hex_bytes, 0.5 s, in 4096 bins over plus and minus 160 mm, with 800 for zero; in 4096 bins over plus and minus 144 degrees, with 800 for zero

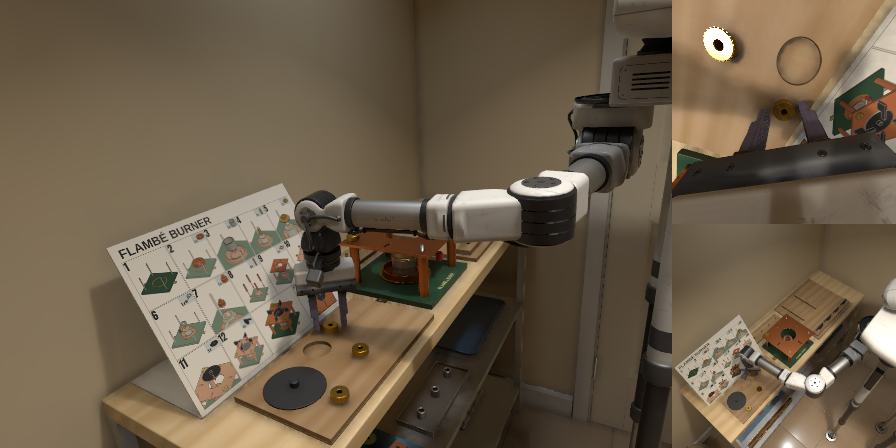R -55 447 767, 0 100 0, -100 0 -10, 42. Base. Camera 482, -3 31 95, 100 10 0

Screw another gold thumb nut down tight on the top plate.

80280283F800800800FC2800800800
